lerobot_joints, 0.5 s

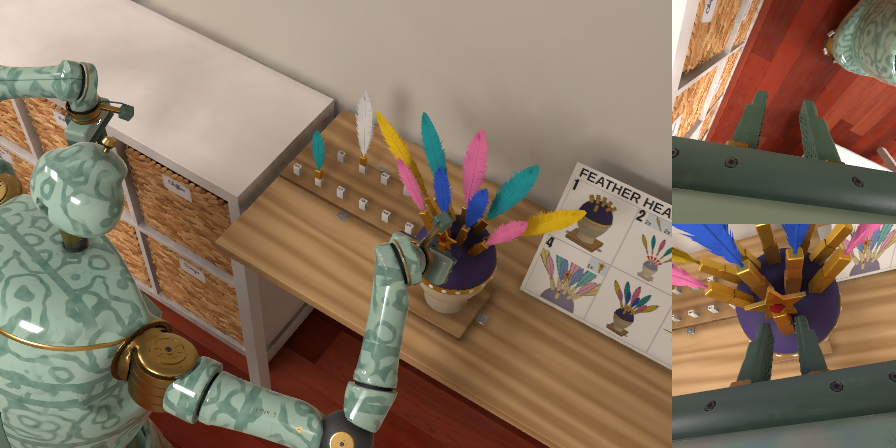R joints 87 67 -37 103 102 -95 -134, 641 -389 252, 72 14 -68, 19 -98 0, 23. L joints 118 79 -74 137 159 -133 48, 377 316 164, 0 0 -100, -88 -47 0, 34. Torso joints 150. Base. Camera -151 -930 1546, 43 44 -79, 71 -70 0
{"right_j1.pos": 87.1, "right_j2.pos": 66.8, "right_j3.pos": -37.4, "right_j4.pos": 103.2, "right_j5.pos": 101.8, "right_j6.pos": -94.6, "right_j7.pos": -133.8, "right_grip.pos": 21, "left_j1.pos": 118.0, "left_j2.pos": 79.2, "left_j3.pos": -74.3, "left_j4.pos": 136.8, "left_j5.pos": 159.0, "left_j6.pos": -133.1, "left_j7.pos": 47.5, "left_grip.pos": 31, "t1.pos": 149.7, "forward.pos": 0.0, "left.pos": 0.0, "turn_left.pos": 0.0}

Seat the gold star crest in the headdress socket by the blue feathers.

{"right_j1.pos": 91.6, "right_j2.pos": 71.7, "right_j3.pos": -36.0, "right_j4.pos": 107.0, "right_j5.pos": 110.4, "right_j6.pos": -100.6, "right_j7.pos": -130.1, "right_grip.pos": 54, "left_j1.pos": 117.9, "left_j2.pos": 79.2, "left_j3.pos": -74.4, "left_j4.pos": 136.7, "left_j5.pos": 158.9, "left_j6.pos": -133.1, "left_j7.pos": 47.5, "left_grip.pos": 31, "t1.pos": 149.8, "forward.pos": 0.1, "left.pos": 0.0, "turn_left.pos": 0.0}
